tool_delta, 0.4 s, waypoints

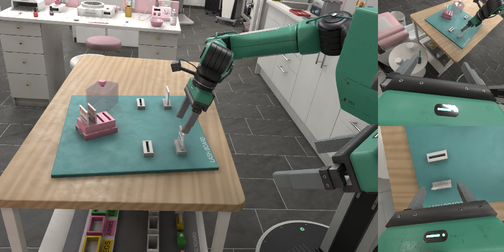R 28 460 826, -35 94 -6, -20 -1 98, 78. L 196 260 380, -54 59 60, 71 -5 70, 110. Camera 573, 5 50 87, 100 -10 0

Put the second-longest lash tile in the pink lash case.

R497499513501500500500 L500500500
